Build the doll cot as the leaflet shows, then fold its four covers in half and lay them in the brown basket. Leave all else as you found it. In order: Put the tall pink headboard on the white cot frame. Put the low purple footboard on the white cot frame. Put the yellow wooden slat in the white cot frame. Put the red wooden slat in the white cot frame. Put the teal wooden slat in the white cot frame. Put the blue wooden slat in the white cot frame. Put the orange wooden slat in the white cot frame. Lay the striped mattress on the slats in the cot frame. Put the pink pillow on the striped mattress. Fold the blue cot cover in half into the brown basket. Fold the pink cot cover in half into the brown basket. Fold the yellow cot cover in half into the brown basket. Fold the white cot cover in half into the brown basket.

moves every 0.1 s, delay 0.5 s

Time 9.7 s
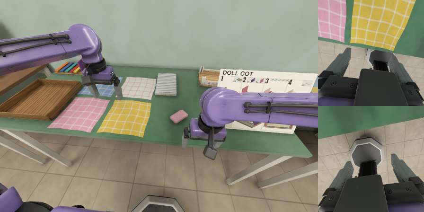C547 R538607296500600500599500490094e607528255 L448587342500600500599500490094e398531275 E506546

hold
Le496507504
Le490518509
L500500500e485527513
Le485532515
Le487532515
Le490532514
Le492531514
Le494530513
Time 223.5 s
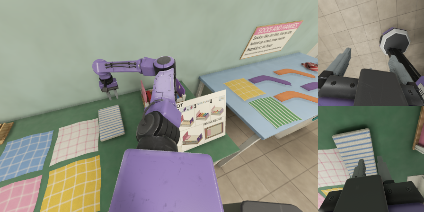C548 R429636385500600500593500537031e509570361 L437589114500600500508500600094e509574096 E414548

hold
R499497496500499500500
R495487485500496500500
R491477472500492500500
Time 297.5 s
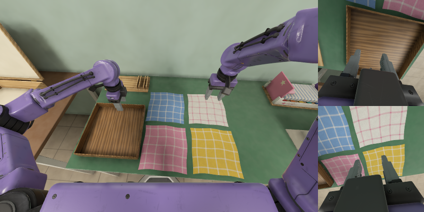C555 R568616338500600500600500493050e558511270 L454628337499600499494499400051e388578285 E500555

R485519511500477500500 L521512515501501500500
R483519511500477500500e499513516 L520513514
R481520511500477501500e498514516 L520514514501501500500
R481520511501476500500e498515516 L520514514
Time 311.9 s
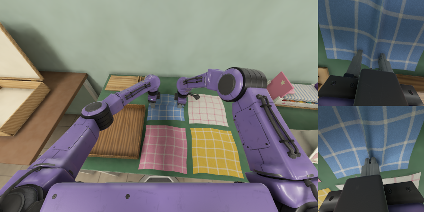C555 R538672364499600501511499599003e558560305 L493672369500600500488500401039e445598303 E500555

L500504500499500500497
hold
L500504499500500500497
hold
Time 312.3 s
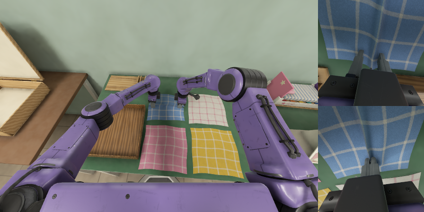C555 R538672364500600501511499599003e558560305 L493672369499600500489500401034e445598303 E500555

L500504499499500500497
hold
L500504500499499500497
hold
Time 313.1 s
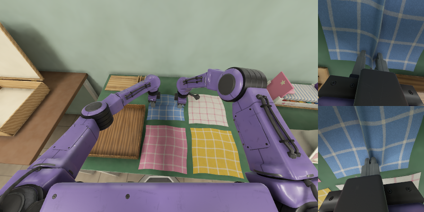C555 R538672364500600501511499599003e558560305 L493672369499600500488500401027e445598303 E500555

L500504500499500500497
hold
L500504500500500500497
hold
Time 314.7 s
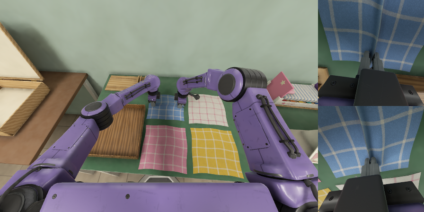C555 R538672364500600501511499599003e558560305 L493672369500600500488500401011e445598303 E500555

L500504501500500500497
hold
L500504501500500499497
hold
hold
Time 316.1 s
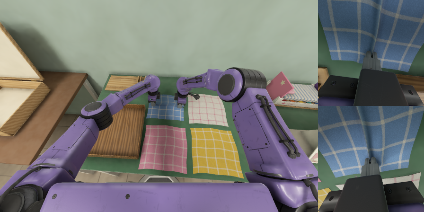C555 R538672364500600500511500599002e558560305 L493672369499600500488500401002e444598303 E500555

R500463500 L500463500
R500460500 L500460500
R500458499 L500458500e492484503
R499457498 L499456499e492483503
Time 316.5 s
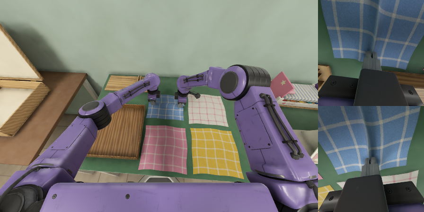C555 R538668363500600500511500599002e558557303 L492668368500600500488500401002e442597303 E500555

R498457496 L497457495e489483503
R494459492 L494459493e485484502
R489461486500502500500 L489462488499502500500
R484464479500504500500 L484465485499504500500
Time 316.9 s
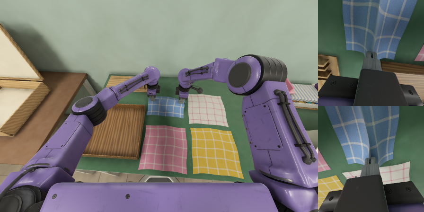C555 R538656363499600500511500599002e559548301 L493656368500600500488500401002e439592304 E500555

R479469473500506500500 L481469483499506500500
R477475470499508500500 L479475482499507500500
R480482473499508500500 L481482484499507500500
R484489478499507500500 L485489488499506500500
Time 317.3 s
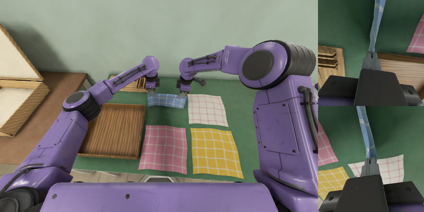C555 R538643363499600500511500599002e560539297 L492643368500600500488500401002e435586306 E500555

R490494487 L491494493
L496498497500502501500e495502498
L499500499500501501500
hold
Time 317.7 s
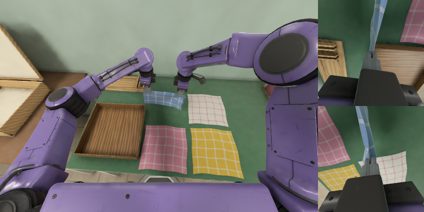C555 R531630354499600501517499598002e558528289 L486630362500600500482500402002e425581305 E500555

hold
L500500500
hold
hold
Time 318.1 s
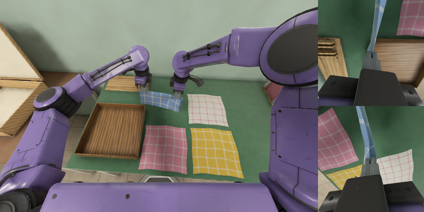C555 R527627348500600500523500597002e555524285 L482627359500600500477500403002e420579304 E500555

L500499500
hold
hold
hold
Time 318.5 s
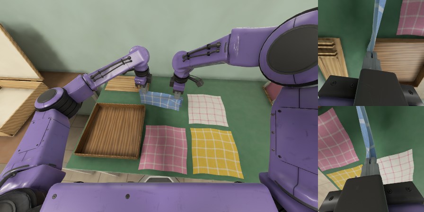C555 R527627348499600500523500597002e555524285 L482627359499600500477500403002e420580303 E500555

hold
hold
hold
hold
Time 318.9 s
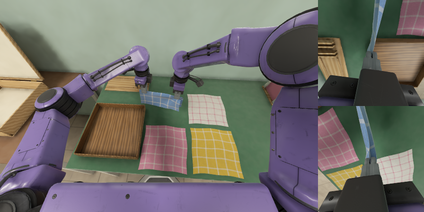C555 R527627348499600500523500597002e555524285 L482627359499600500477500403002e420580303 E500555

hold
hold
hold
hold
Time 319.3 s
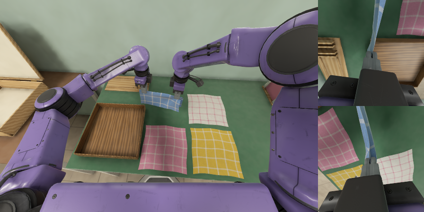C555 R527627348499600500523500597002e555524285 L482627359499600500477500403002e420580304 E500555

B500500501
B500500510
B500500527
R499500500 L498500500 B500500545
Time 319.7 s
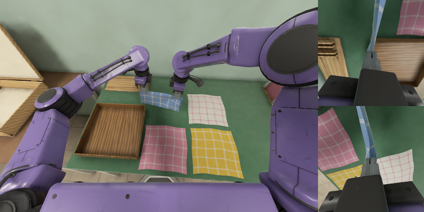C555 R527627348499600500523500597002e555524285 L482627359499600500477500403002e420580304 E500555

R497500500 B500500558
L496500499 B500500564
R498500499 B500500562
B500500554
B500500541
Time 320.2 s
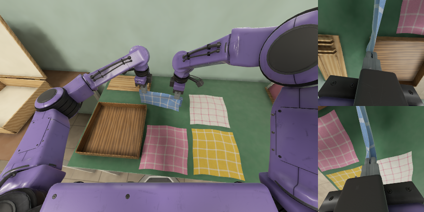C555 R526627348499600500523500597002e555524285 L482627359499600500477499403002e419580304 E500555

R502500500 L502500500 B500500523
R502500500
R503500500 L503500501
hold
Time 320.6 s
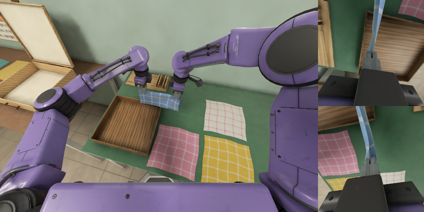C555 R527627348500600500524500597002e556524285 L482627359500600500477500403002e420580303 E500555

hold
hold
hold
hold
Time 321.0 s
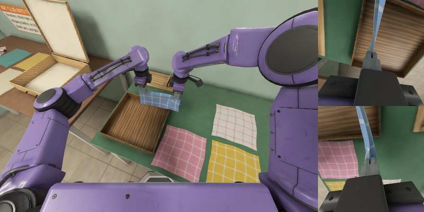C555 R527627348500600500524500597002e556524286 L482627359500600500477500403002e420580303 E500555

hold
hold
hold
hold
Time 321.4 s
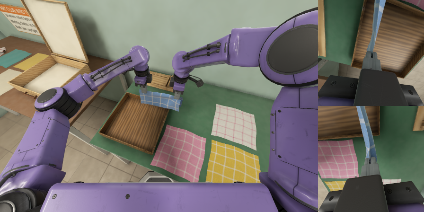C555 R527627348499600500524500597002e555524286 L482627359499600500477499403002e420580304 E500555

hold
hold
hold
hold
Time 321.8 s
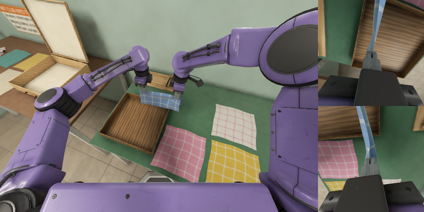C555 R527627348499600500524500597002e555524285 L482627359499600500477500403002e420580304 E500555

hold
hold
Re508502503
Re522505507
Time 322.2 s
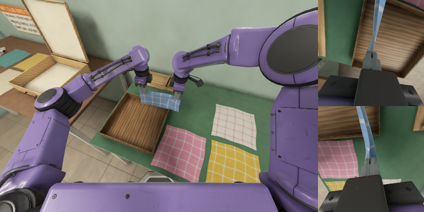C555 R527627348499600500524500597002e555524285 L482627359499600500477500403002e420580304 E500555

Re534510511
Re540515513
Re542519514
R500500500e542523514
Re540527513
Re538532513
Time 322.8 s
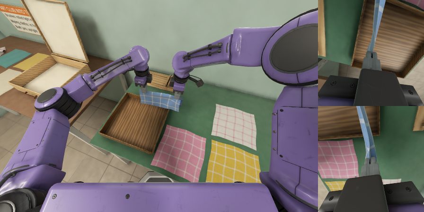C555 R527627348499600500523500597002e558525286 L482627359500600500477500403002e420580304 E500555

Re535535512
Re532538511
Re529541510
Re525543509
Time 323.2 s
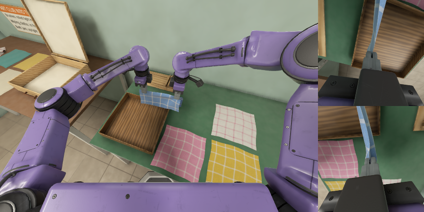C555 R527627348499600500523500597002e572531291 L482627359499600500477500403002e420580303 E500555

R498500502e517540508 L498500501
R492501505500501500500e503528508 L492501506500501500500
R483502509500502500500e488516509 L483502512500502500500
R472503513500504500500e473506511 L473503519500504500500
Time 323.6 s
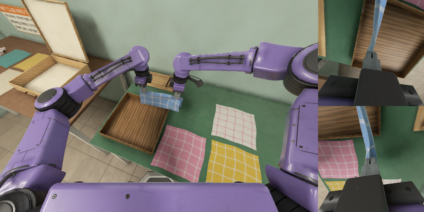C555 R527627348499600500523500597002e584542295 L482627359500600500477500403002e420580304 E500555

R464504516500505500500e464507513 L466504524500504500500
R459503519501505500500 L462504527500505500500
R459504519501505500500 L461504528500505500500
R462503518501505500500 L464504526501505501500
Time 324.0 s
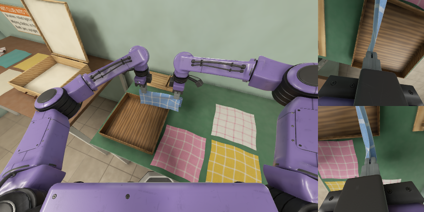C555 R526627349499600500524500597002e590555298 L481627360499600500477500403002e419580304 E500555

R467504515 L470504522501504501500
R476506512501503501500 L478506517501503501500
R485510509 L487509511e505507501
R493517506 L494516506500501500500
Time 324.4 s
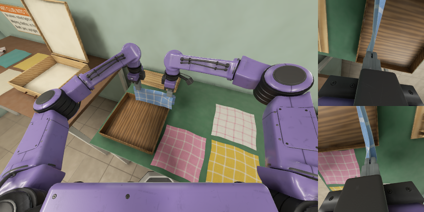C555 R515628354500600499529501596002e580558302 L471628367500600499472499404002e418581303 E500555

R498522503501500500500 L498522502501501500500
R499527500503500499500e498512502 L499527500504500499500
R499528496506500498500e504509501 L499528497507500498500
R497525492509500497500e504504501 L497525493509500497500
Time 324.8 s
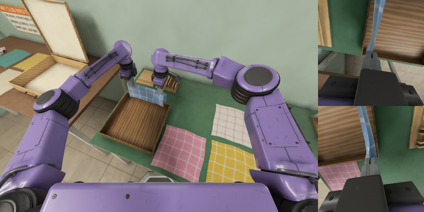C555 R505630359500600500533500594002e566561305 L461630375499600499467499405002e419581303 E500555

R496520488510500496500 L496520488510500496500
R494517483511500496500 L494516483511500496500
R493515478511500496500 L492516478511500495500
R492516475512500496500 L491517475512500495500
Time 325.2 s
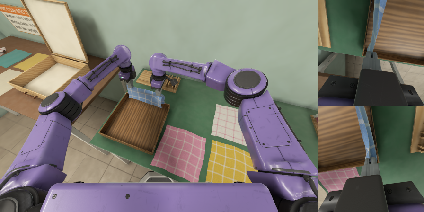C555 R502637361499600501534499594002e563564305 L458637377499600501466500406002e419585302 E500555

R491519473513500495500e492491498 L491519473512500495500e461515467
R490522473514500495500 L491522473513500495500
R490524473514500495500 L491524473513500495500
R491525474513500495500 L491526474513500495500
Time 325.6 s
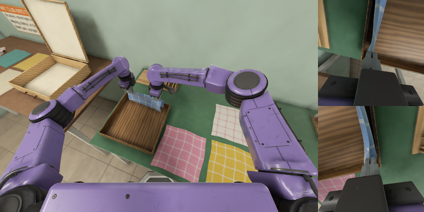C555 R500645358504599512534488593002e564564305 L457644374503599512466513407002e408591297 E500555

R492525475513500495500 L491525475513500495500
R493524477513500495500e472504497 L492524477514500495500
R494522480514500496500e475511498 L493522480514501495500
R495519484513500496500e476511497 L495519484513501496500
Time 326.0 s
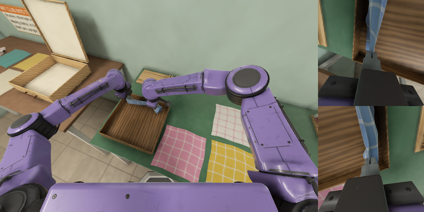C555 R498651349509596527533472590002e562561305 L454651365509596527468528410002e395595287 E500555

R496515488511499496500e477509496 L496515488511500496500
R497508493e485505497 L498509493
R498504497503500499500
R500501499
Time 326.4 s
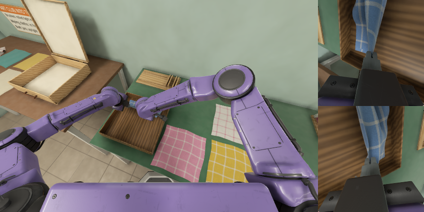C555 R494660341515590542531456584002e552560304 L451659356514590542470544415002e385598275 E500555

hold
hold
hold
R500499500500500500524 L500499500500501500524
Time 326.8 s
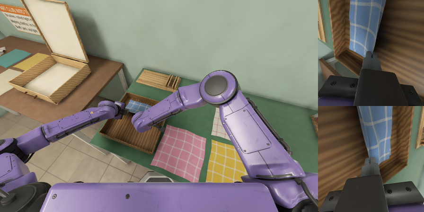C555 R493665336518583553528444578002e545563303 L449665352518583553472556422002e380599267 E500555

hold
L500500500
hold
hold
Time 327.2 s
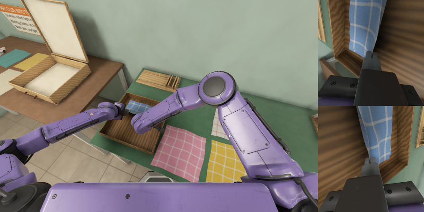C555 R493666336519582554528443577002e544564303 L449665351519582554472557422002e380599266 E500555

L500500499
R500501499
R499501497 L499500497
R498500494 L498500494
R497499490 L497499490
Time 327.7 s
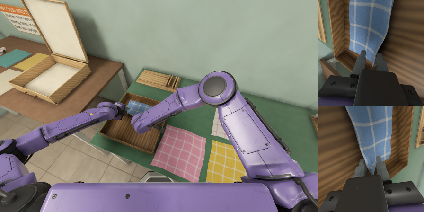C555 R493665336519582554528443577026e545564303 L449665352519582553472557423026e380599266 E500555

R495499485 L495499486
R494497481 L494497481
R492495478499500500500 L492495478499500501500
R492490477496500501500e500493499 L492490476496500502500e491491486
R492485477492500502500 L492486477492500503500
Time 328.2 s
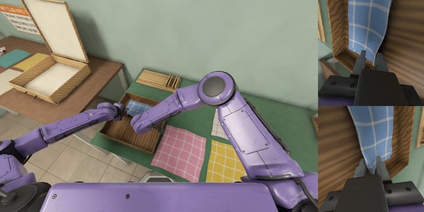C555 R492666335519582554528443577026e544564303 L449665350519582553472557423026e379598266 E500555

R494478481489500504500 L494479481489500504500
R495473485486500505500 L496472485486500505500
R497476491488500504500 L498475490488500504500
R498485495
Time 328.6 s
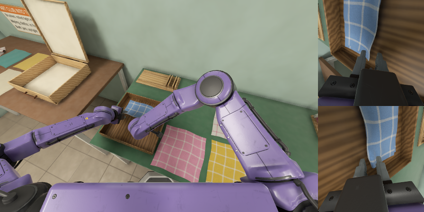C555 R490664328518583553528444578026e541562302 L447664344519583553471556422026e377596262 E500555

R499494498497500501500
hold
hold
L500499500
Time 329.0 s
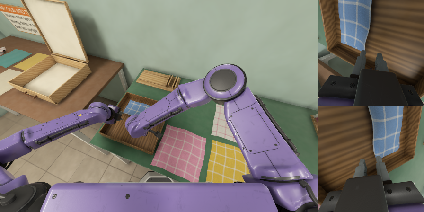C555 R488657322514589542531455584026e546558302 L444657337514589542469545416026e374592260 E500555

hold
hold
R501501501
hold
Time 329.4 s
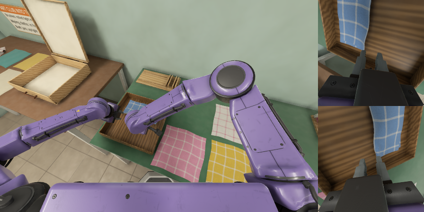C555 R487654321513591538531459586026e549556302 L444654337513591538469541414026e375590261 E500555

hold
hold
hold
B500500498
B500500486
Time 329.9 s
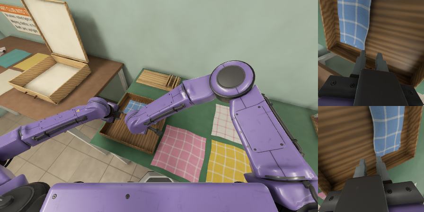C555 R487654321513591538531459586026e549556302 L444654337513591538469541414026e375590261 E500555

B500500468
L502500501 B500500453
L503500501 B500500448
R502500500 B500500453
B500500468
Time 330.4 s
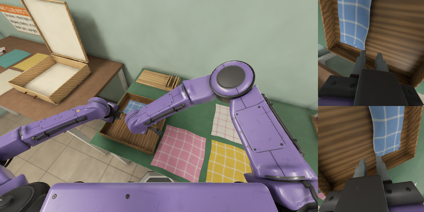C555 R488655321513591538531459586026e549556302 L444654337513591538469541414026e375590261 E500555

hold
R498499499e501503501 L497500499
L498500499
hold
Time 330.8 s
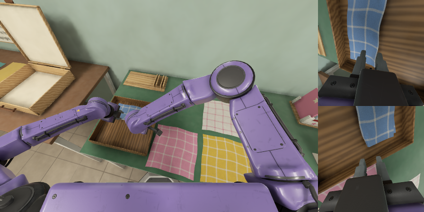C555 R487655321513591538531460586026e547556303 L444654337513591538469540414026e373590258 E500555

hold
hold
R500500500
hold
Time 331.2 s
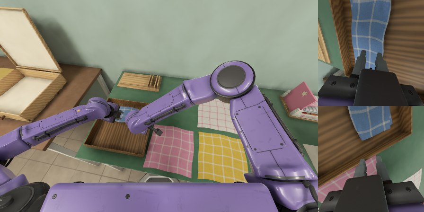C555 R488655321513591538531459586026e549556302 L444654337513591538469540414026e375591261 E500555

hold
hold
R515498492497499501536 L515498490497499501536
R530496483494498502500 L529496480494498502500
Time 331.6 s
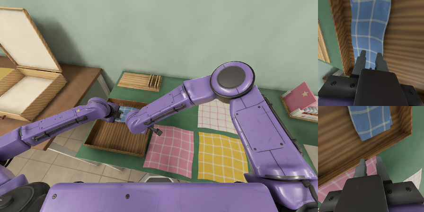C555 R488655321513591538531459586026e549557302 L444654337513591538469540414026e374590261 E500555

R542495477491497503500e547490502 L541494473491498503500
R546495475490497503500e552491500 L545494471490497503500
R547495475490497503500e554494497 L545495471490497503500
R546496475490498502500e554496494 L544497471490497503500
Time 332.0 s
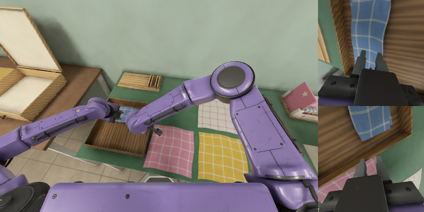C555 R488655321513591538531460586026e549557303 L444654336513591538469540414029e375590261 E500555

R545499475490498502500 L543499471491498503500
R545502475490497502500 L544501470490498503500e531512533
R546504474490497502500 L544503471490497503500e535512532
R546505474490497502500 L544504470490497503500e538511531
